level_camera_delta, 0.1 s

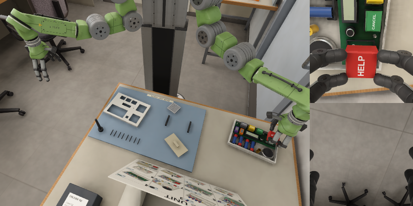R -539 632 699, 0 100 0, -8 0 -100, 126, tips 18 -74 147, 18 74 147, -18 74 147, -18 -74 147. L 520 727 360, -1 100 1, 47 0 88, 35, tips 18 26 130, 18 -25 131, -18 -26 131, -18 25 131. Base. Camera 1579, 0 80 60, 100 0 0

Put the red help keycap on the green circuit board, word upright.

R500500500m500500500 L499505499499500500485t500496498i500508497m500508497r500491497 B500500500
